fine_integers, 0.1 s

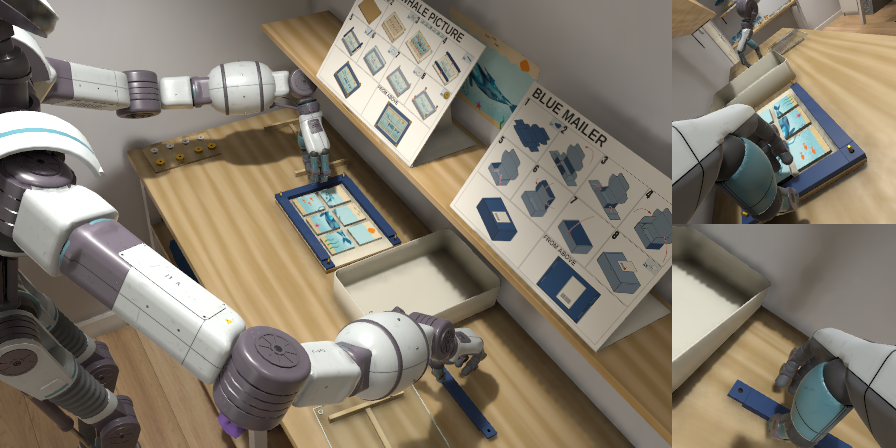R 732 -540 49, 2 0 -100, 100 0 2, 38, tips 22 28 153, 34 87 154, 9 87 154. L 766 182 79, 1 -3 -100, 4 100 -3, 32, tips 21 -32 153, 34 -84 155, 10 -84 154. Base. Camera -12 -1177 1342, 39 62 -68, 87 -50 5
73163,-53985,4876,22118,22095,264,3816,2155,2846,15290,3352,8665,15448,865,8740,15442,76628,18165,7896,621,31327,-479,3221,2136,-3171,15314,3356,-8416,15454,954,-8448,15411,0,0,0

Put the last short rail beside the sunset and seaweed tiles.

72948,-54245,3169,22116,22095,260,3850,2173,2829,15291,3351,8687,15453,863,8761,15449,76631,18155,7888,620,31328,-478,3246,2074,-3218,15316,3364,-8439,15466,952,-8457,15408,2,2,0
